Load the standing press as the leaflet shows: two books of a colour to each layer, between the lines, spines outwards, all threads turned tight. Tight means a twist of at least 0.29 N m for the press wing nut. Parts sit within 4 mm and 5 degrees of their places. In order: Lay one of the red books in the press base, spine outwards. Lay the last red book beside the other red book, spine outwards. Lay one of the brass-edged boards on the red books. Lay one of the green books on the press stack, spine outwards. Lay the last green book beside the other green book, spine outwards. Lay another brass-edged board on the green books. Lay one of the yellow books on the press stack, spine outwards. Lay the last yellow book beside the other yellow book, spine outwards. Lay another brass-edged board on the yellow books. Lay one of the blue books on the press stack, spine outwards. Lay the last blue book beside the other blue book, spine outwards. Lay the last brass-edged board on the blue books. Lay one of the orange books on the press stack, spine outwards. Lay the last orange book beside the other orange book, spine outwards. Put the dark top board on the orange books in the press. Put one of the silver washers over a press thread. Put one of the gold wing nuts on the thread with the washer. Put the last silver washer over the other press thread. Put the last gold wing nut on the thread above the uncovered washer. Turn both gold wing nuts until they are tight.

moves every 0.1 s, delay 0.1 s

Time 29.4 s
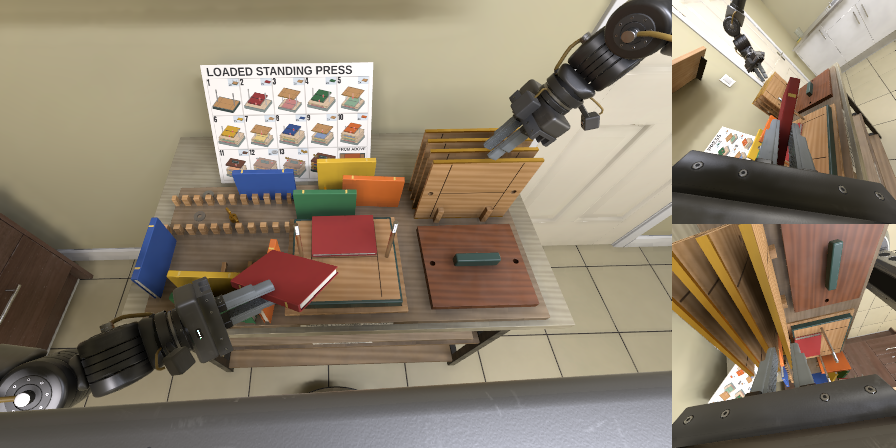C557 R577620369453588498504500400019e627537312 L481624295584508553518589458014e366605262

L544529506520483505500
L541538511516481509500
L537545514513480511500
L531550514510479512500e571545474
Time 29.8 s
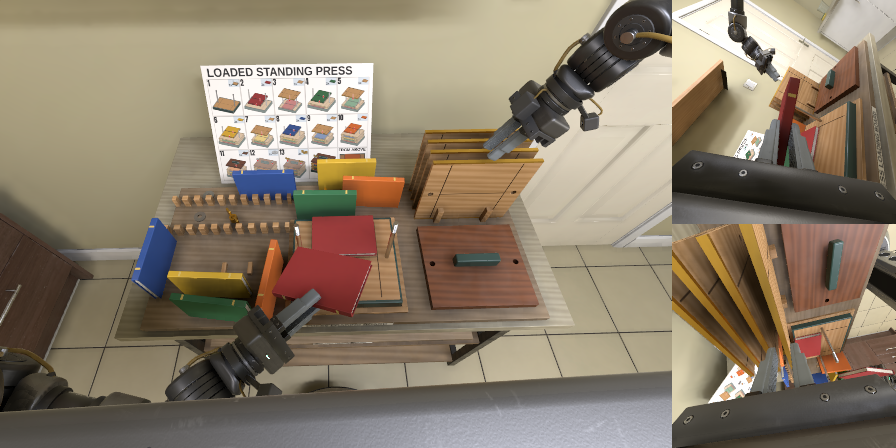C557 R577620369453588498504500400019e627538312 L498636299569498572517598487014e393631255

L526550514507479512500
L520545512504482511500
L515536509503487509500
L508523505502492506500e528509480
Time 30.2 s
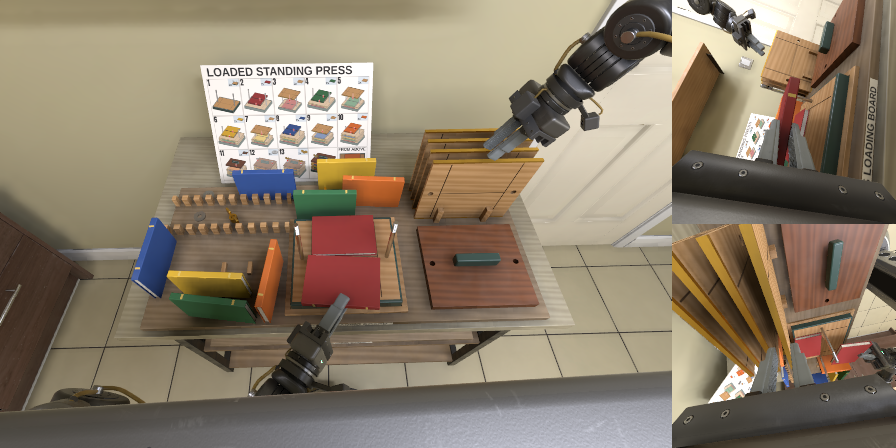C557 R577620369453588498504500400019e627538312 L507655305548499587504600499014e416641246

L504513502501496503500e515505483
L501506500500498501500
hold
hold
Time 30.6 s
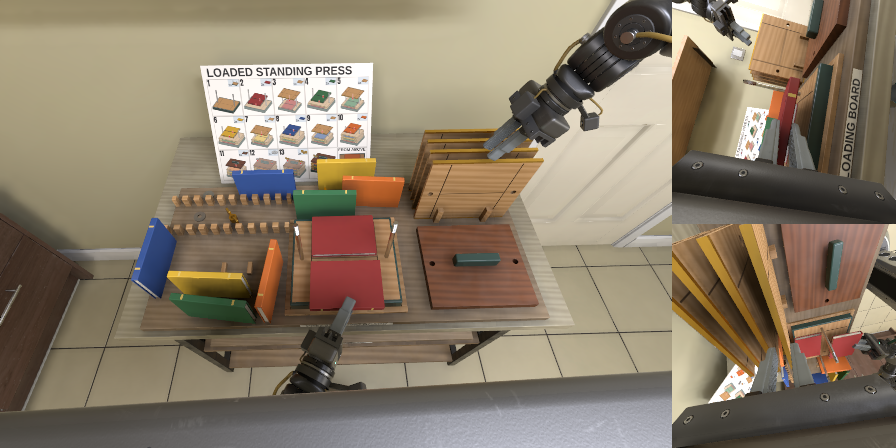C557 R577620369453588498504500400019e627538312 L509660306544500590500600500014e420643242

hold
hold
R500502499 L500503499
R500506499 L500507499
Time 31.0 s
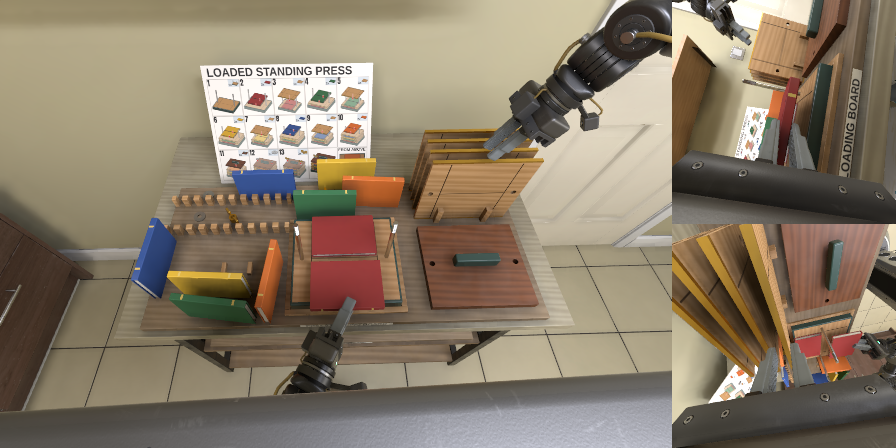C557 R577620369453588498504500400019e627538312 L509660306543500590500600500014e421643242

R500514500 L500512500
R500520500 L500515500
R500522500 L500513500
R500521499e501509502 L500509499499501500510
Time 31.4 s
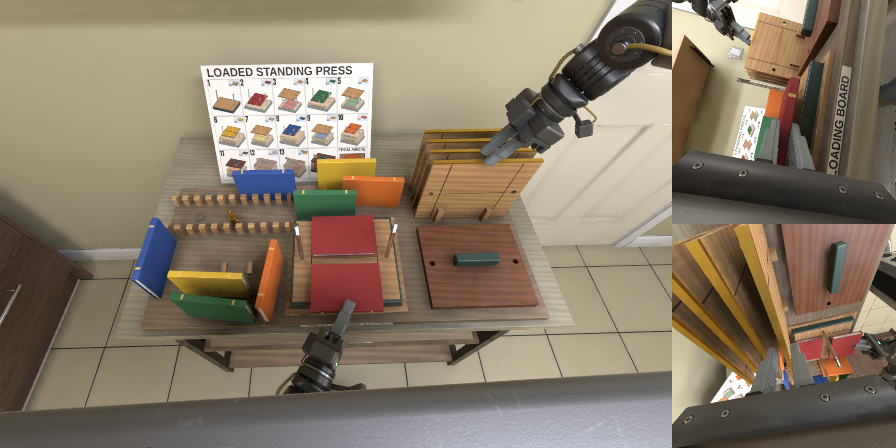C557 R577626369453588498504500400019e626542313 L509665306543500590500600500014e422643240

R500516499501500500500e499506501 L500505499
R500510499501500500481 L500503500500500500500
R499505500 L500501500
hold
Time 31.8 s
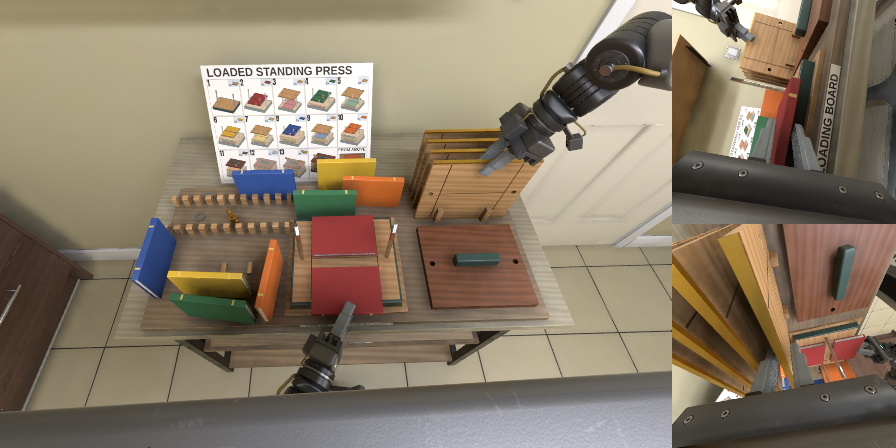C557 R578632369453588498504500400019e626544313 L509667306544501590500600499024e423643240

hold
R500499500 L500500499
L500500494
L500499488
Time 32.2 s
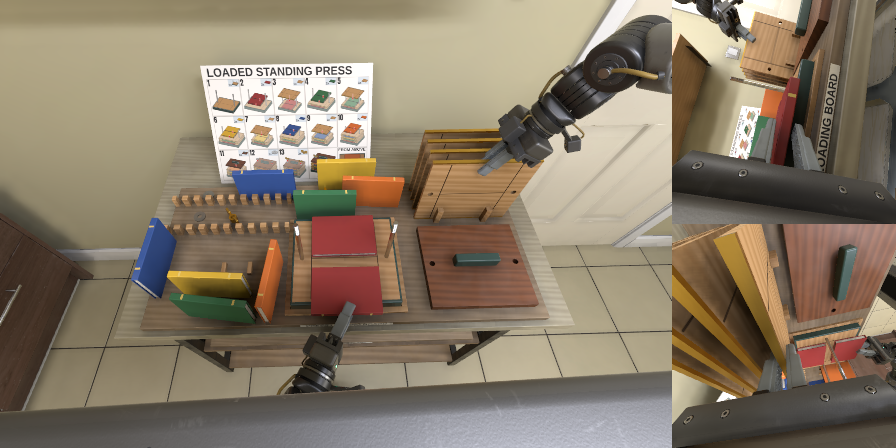C557 R577633369453588498504500400008e626544313 L509667305544501590500600499024e423643240

L501498484501500500500
R500498500 L501496484
R500495500 L501490490e497501487
R500490500 L500486497e495500491
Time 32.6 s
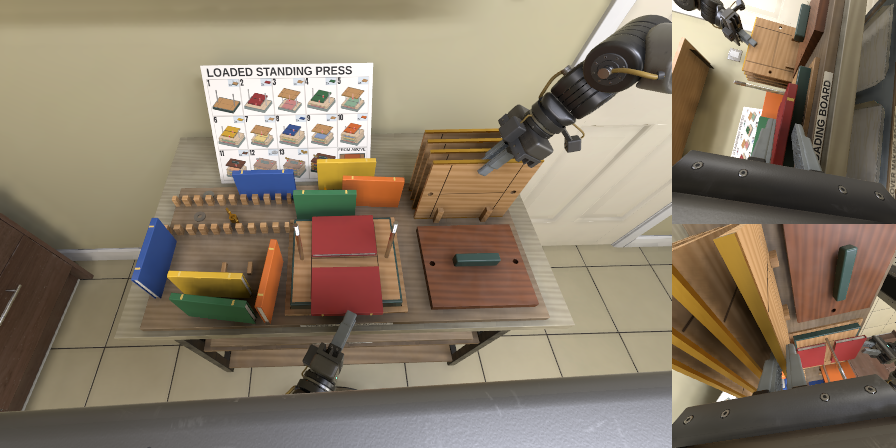C557 R577633369453588498504500400008e626544313 L509667300544500590500600500024e423644237

R499481500 L499490504
R499473499 L499496509
R500466495 L499499514
R501463490 L499500517
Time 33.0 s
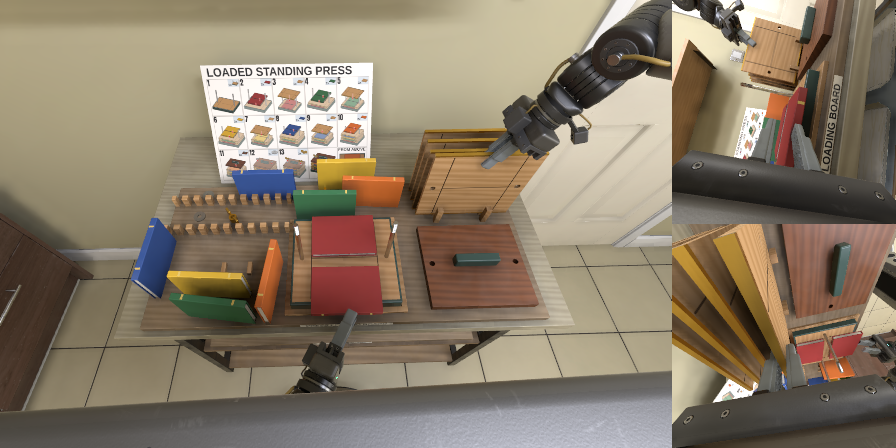C557 R577624368453588499504500400008e628539311 L509663302544500590500600500024e421644236

R501468484 L499500514
R500476482 L499500509
R500485484 L500499504
R500491488 L500500501
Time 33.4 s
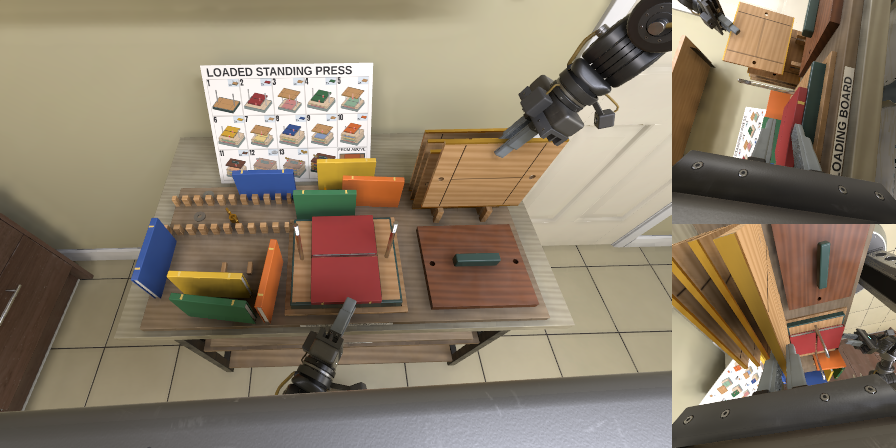C557 R578613363453588499504501400008e633534306 L509663307544500590500600500024e421643239

R500497493499500500500 L500500494
L500500489
L500500490
hold
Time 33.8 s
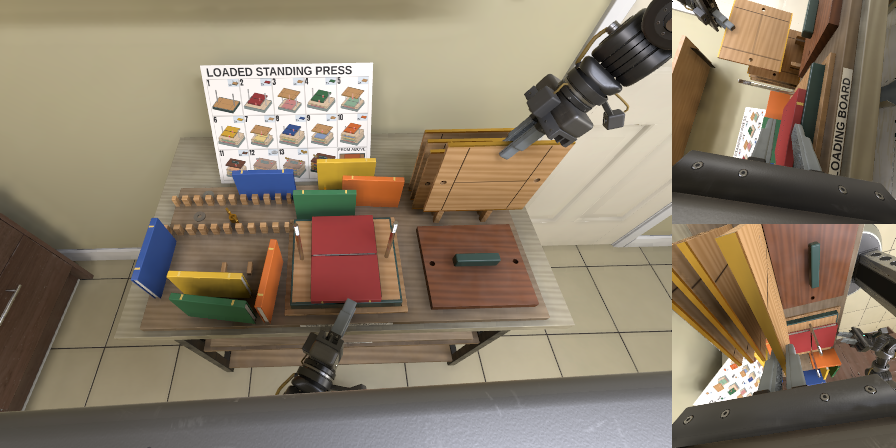C557 R578612360453588498504500400007e634533304 L509663304544500590500600500024e421643237

hold
hold
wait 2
R498498498502500501500 L498497498500501499500
R495498496504501502500 L495493495498502499500
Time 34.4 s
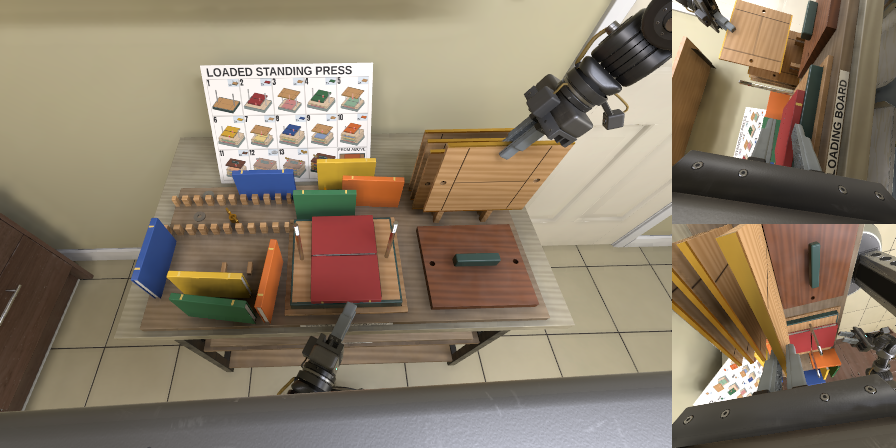C557 R577611360453588499504501400008e634534304 L509663304544500590500600500024e421643237

R492499492507501503500 L489486492494505498500
R488500489510501504500e518507480 L483479490490509496540
R483500485513502505500e522510474 L475471488487513494540e441480519
R480499483515502507500e523514471 L472467487484516493540
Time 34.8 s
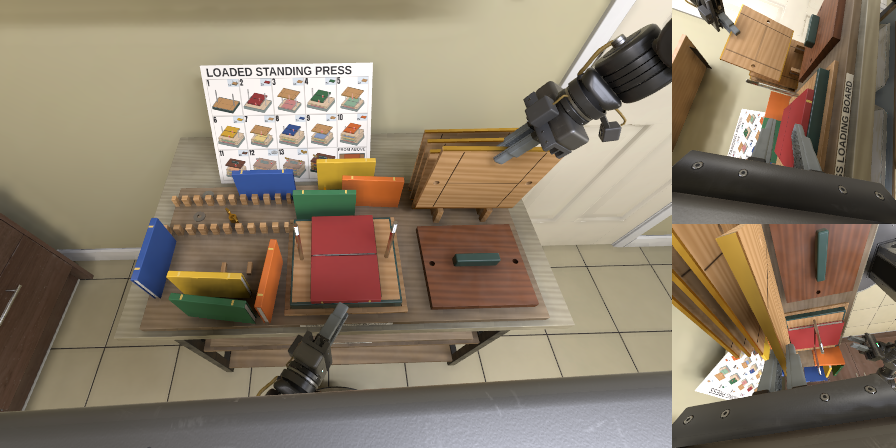C557 R574612357449586509502512401008e639536299 L504656300552507585504599490024e411641238

R479499481517502508500 L473466489482519493540
R479500480518502508500 L477467492481520494540
R480503479518501507500 L483470495481521495540
R481505478518500507500 L487472497481522496540
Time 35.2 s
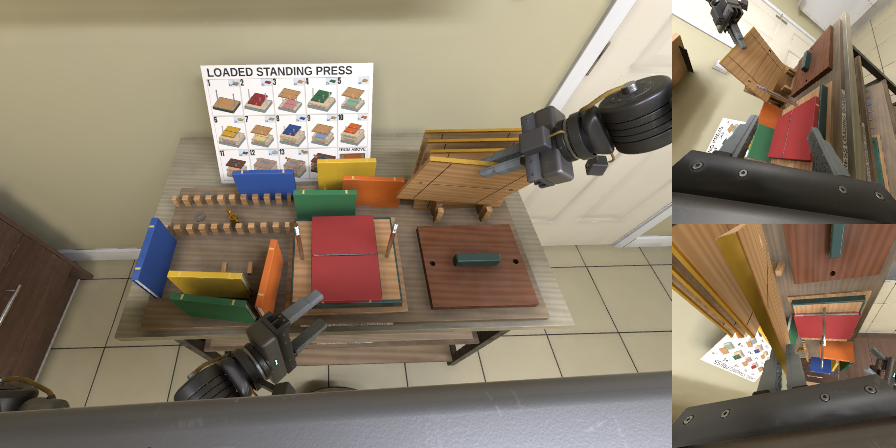C557 R566612350442575531496536407008e648543287 L494643296573521566507593463076e384627250

R483507478518500506500 L489474498481523496526
R483508476519500506500 L489475499481522497500
R483509476519500506500 L487477501481519499500e476432542
R483509475519499505500 L485478505481515502500
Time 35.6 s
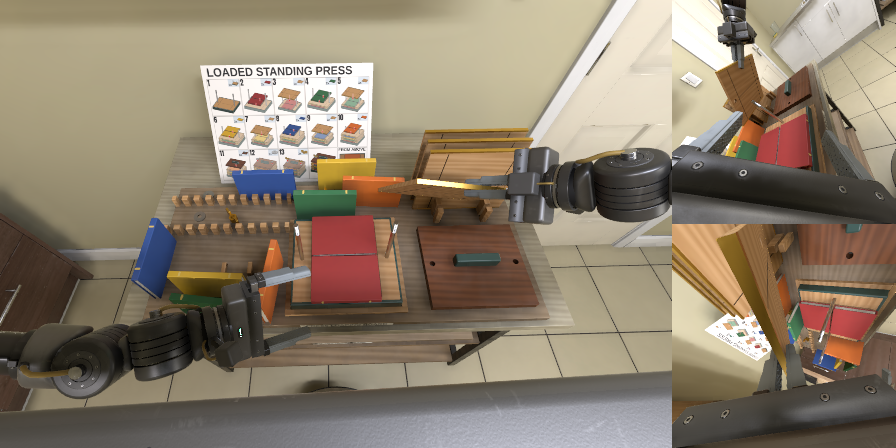C557 R557616339435557551491561421008e654554275 L488631295590531531495578438110e364595273

R482509476519499504500 L483480512481509506500
R479509477519500504500 L481481518481503511500
R476508478519501504500 L478483524481498516500
R475507480520501503500e482550516 L477484527481494519500
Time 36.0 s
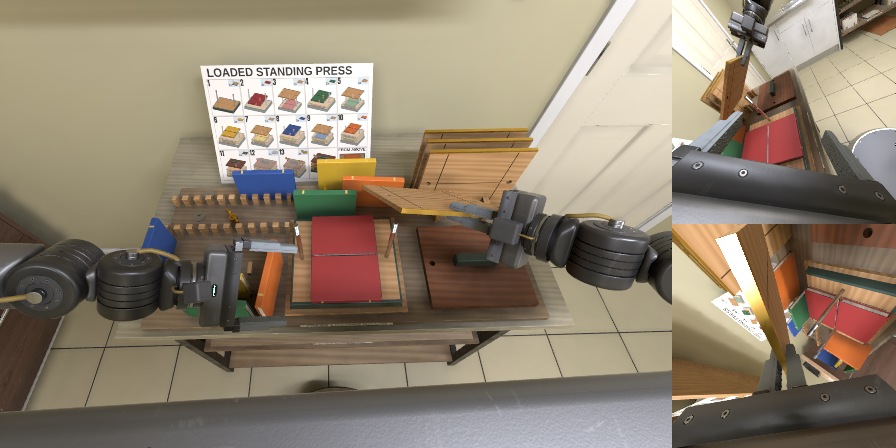C557 R549619330433537564487579440008e653567275 L480623301586548516482557420110e360571283

R473507481520502502500 L477484529481492521500
R471507481519503501500 L478483529481491521500
R466505483518504499500 L480483529482489521500e525436529
R459503485518505496500 L483482528483488521500e531439528
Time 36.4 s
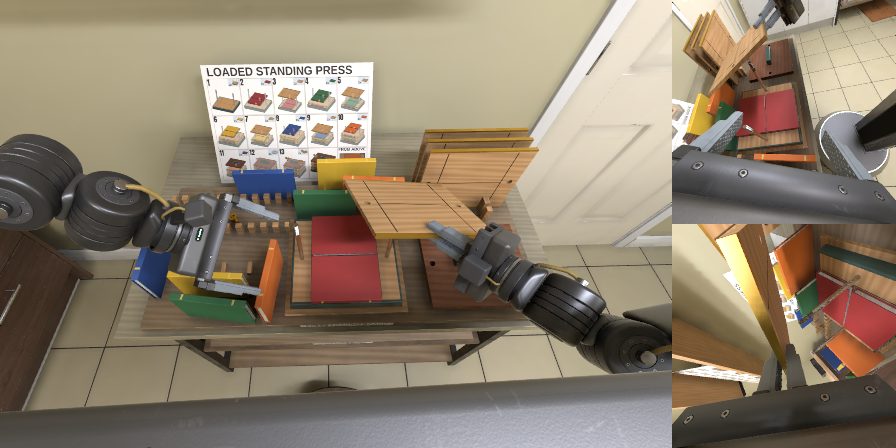C557 R540621323435521573485591461008e645585279 L472617311570570510481532407110e363553291

R452501487517506494500e441581492 L488482528485486521500
R448500489516506492500e435582475 L491483527487485520500
R448499491516507492500e434574461 L494484523489486518500
R451500491515507492500e436560454 L497486518491489515500
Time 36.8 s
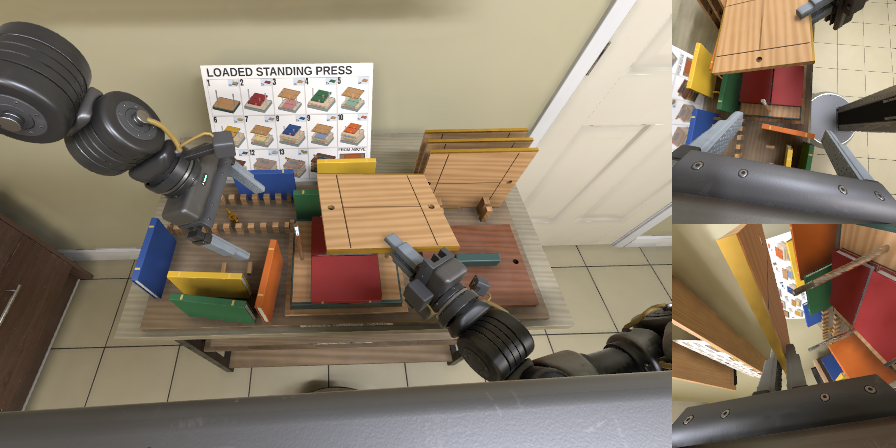C557 R518622318444508582493599486008e616625271 L467609322544590504496506400110e379527303

R460501492512506493500e447541460 L499490512494492511500
R470502494509504495500e461525474 L499494507496495507500
R481503497506502497500 L499497504
R490503499
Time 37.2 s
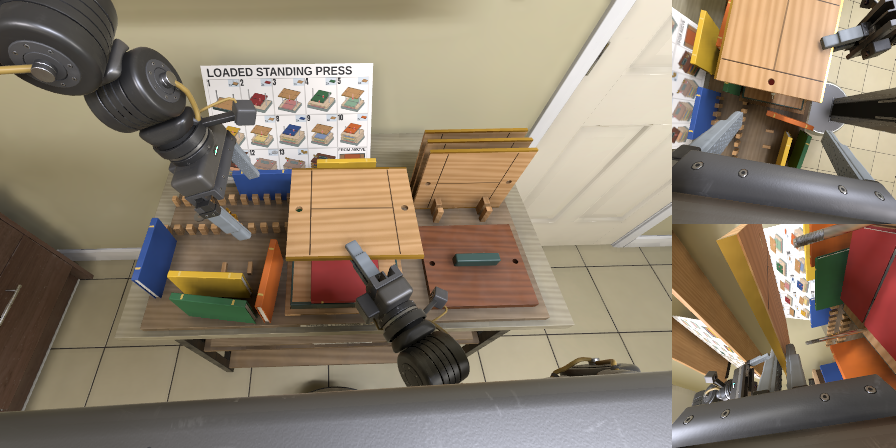C557 R506624316449501586499600498008e601636261 L466607326534594501504500400110e386521306

hold
R499500499 L501500500
R500499499502500500500
R500499499
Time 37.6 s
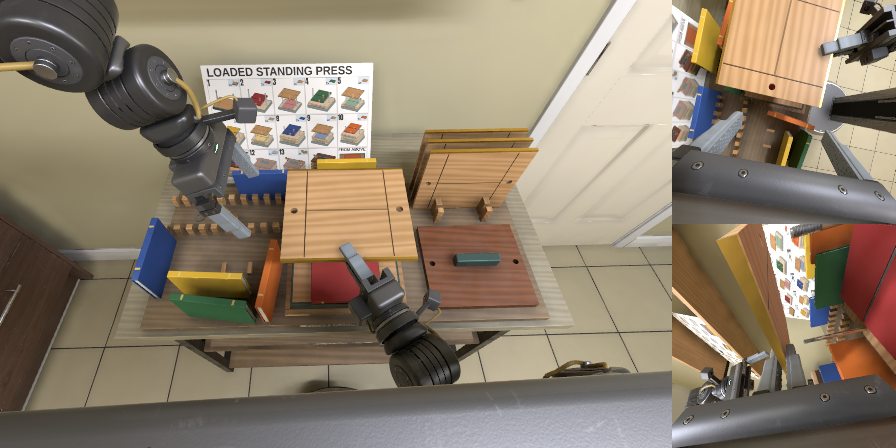C557 R505625316450501586500600499008e598637259 L466607327534594501504500400110e387521306

hold
hold
R500505499
R500511498502499500500
R500515497
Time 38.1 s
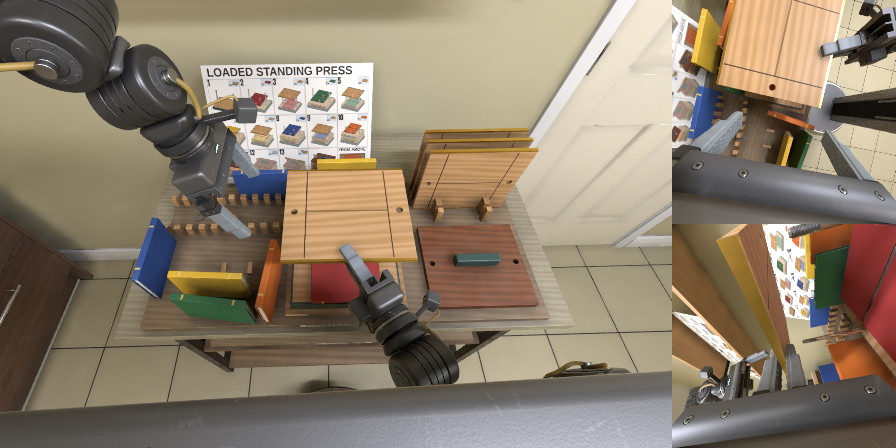C557 R505626316450500586500600500008e598637259 L466607327534594501504500400110e387521306

R500515498
R500514499
R500512499
R500509500
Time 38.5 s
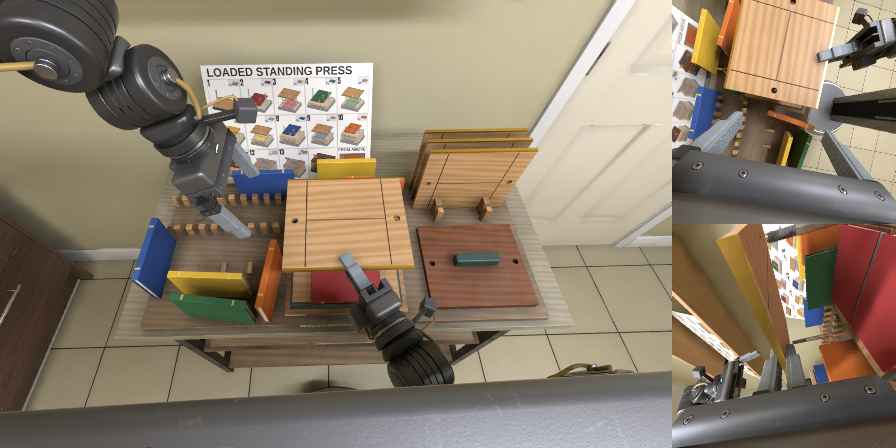C557 R504632315449500586500600501008e600637258 L466607327534594501504500400110e387521306

R500505500
R501502500
hold
hold
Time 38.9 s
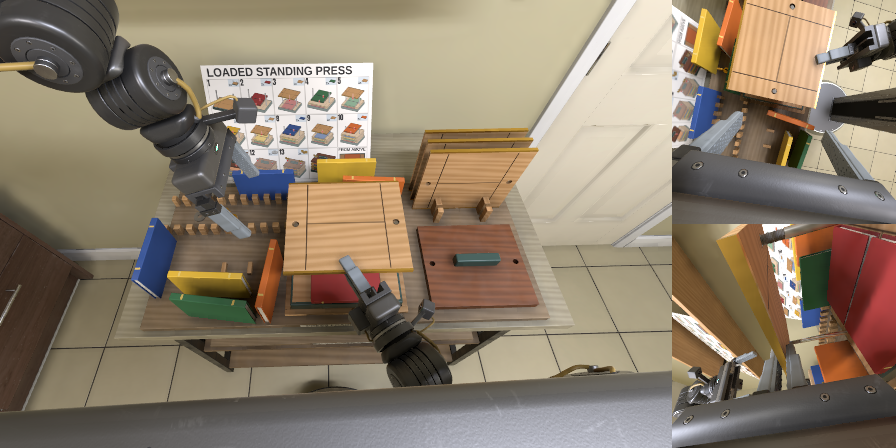C557 R505634315449500586500600500008e600637258 L466607327534594501504500400110e387521306

hold
R500503500 L502503503500500500460
R500509500 L505508509500500501460
R500519500 L510516518500500502460
R500527500e498501500 L514523527500500502460
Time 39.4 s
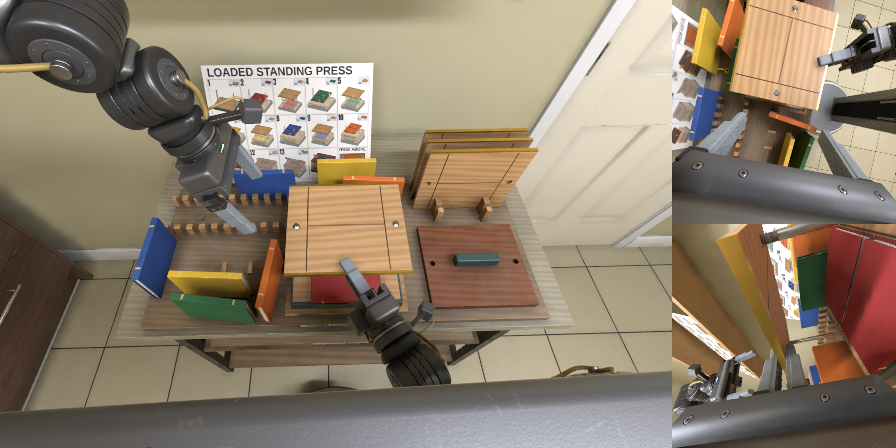C557 R505638315449500586500600501008e600637258 L468610330533594501504500400086e391523310

R500532500e497501500 L519531535500500502460
R500533501e496502498 L522536541500501503467
R500533500500500499500e495503496 L523539544501501503500
R500530500 L524540546501501503500
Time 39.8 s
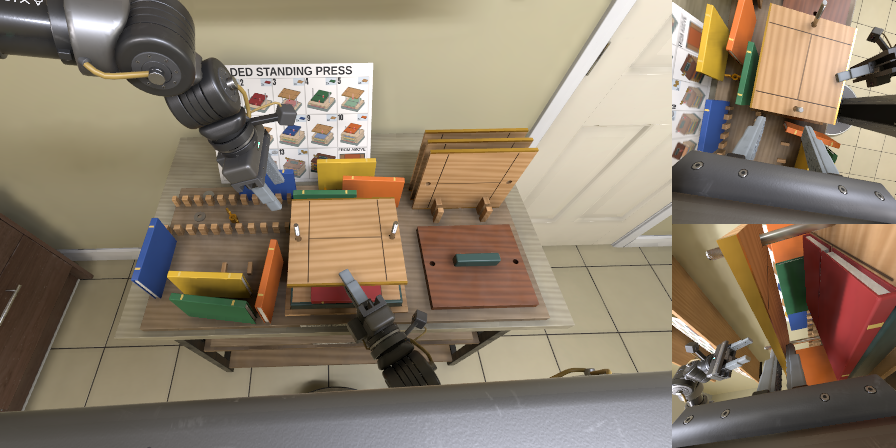C557 R505650315449499586500600501008e599637257 L475622344530595500503499400044e401529316

R500523499498500500500 L524539545501500503500
R500516500497500500500 L522537541501500503500
R500509500496500500500 L518532534501500503500
R500505500496500500500 L514526526501500502500
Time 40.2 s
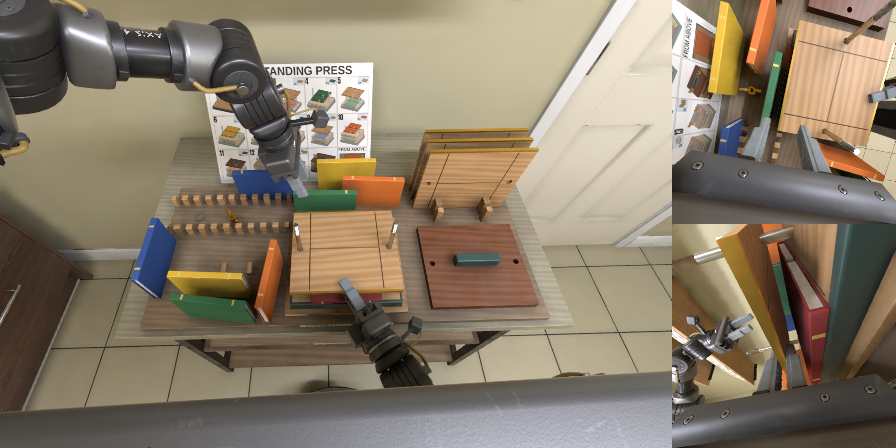C557 R504660315449504586501600496008e597638255 L485639363525597499502499400038e426544325

R500502499497500500500 L509517517
R500501499498500500510 L504510508501500501500
R500498499500500500506 L501504503
R500497500
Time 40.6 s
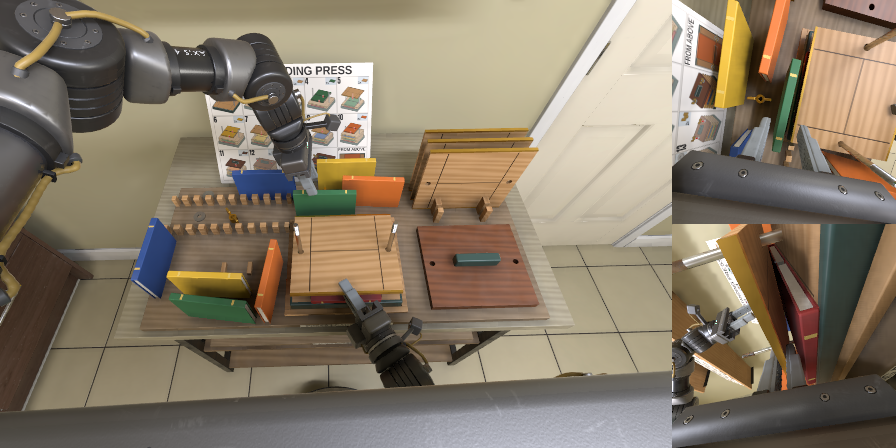C557 R505660315449508586501600491014e598638256 L488644368524597500501499400038e433549326

R500497500
R500498500500500500500
hold
R500500499
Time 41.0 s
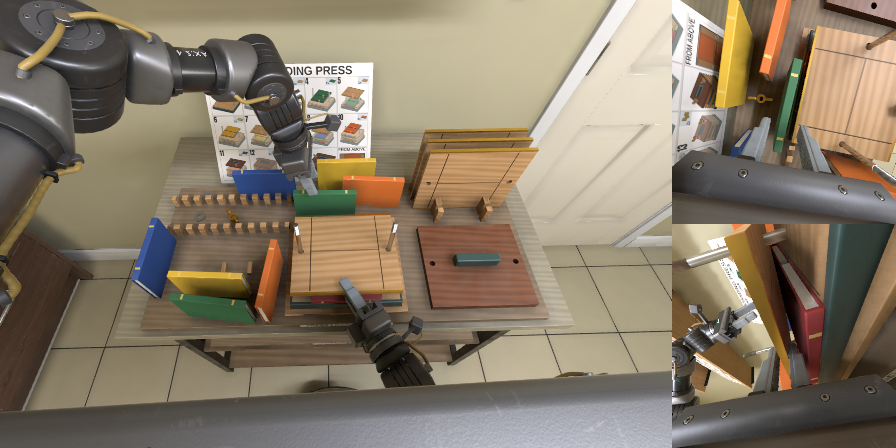C557 R505660315449508586501600492014e598638256 L488644368524597500502500400038e433549326

R500500495
R500500489
R500500483
R500500479
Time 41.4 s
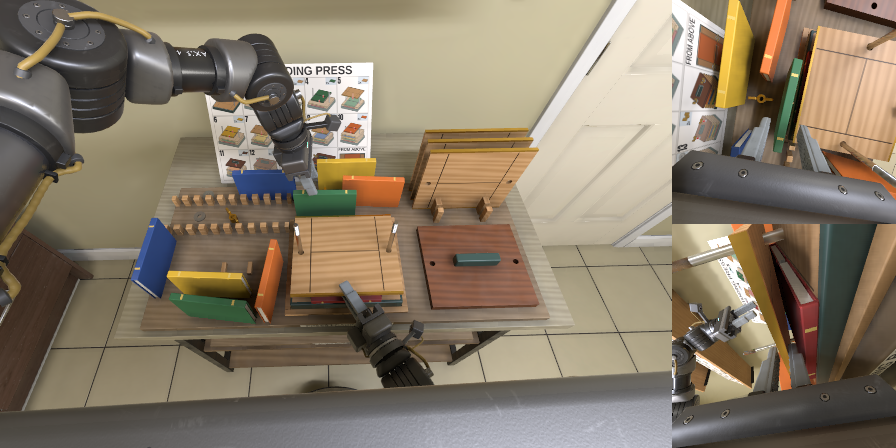C557 R505660312449508586501600491014e598638253 L488644368524597500502500400038e433549325

R500501480
R500501485
R500501492
hold
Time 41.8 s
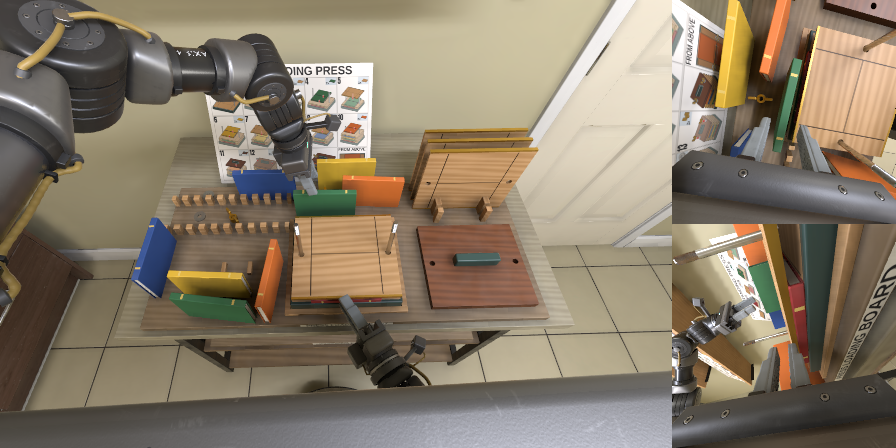C557 R505660306449507586501600492014e598639249 L488644368524597500502500400038e433549326

hold
hold
hold
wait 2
R500501500e499500504
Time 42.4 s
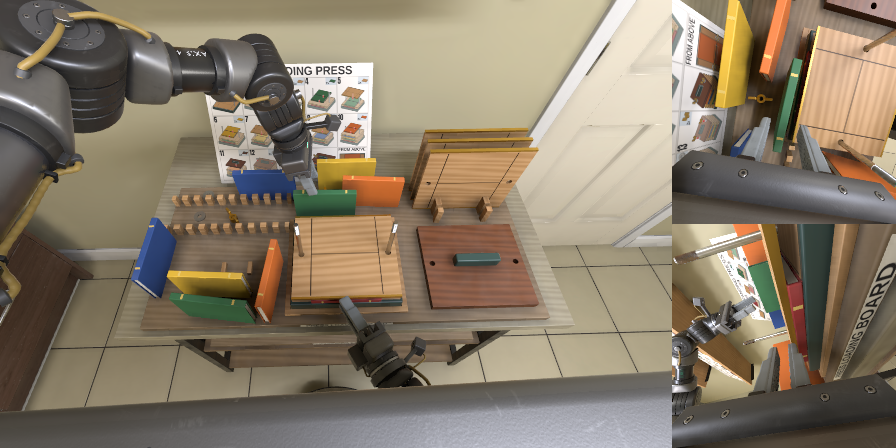C557 R505660306449507586501600492014e598639249 L488644368524597500502500400038e433549326

hold
hold
hold
R500497500500499500500 L500505499
R501494501499497499500 L500510499
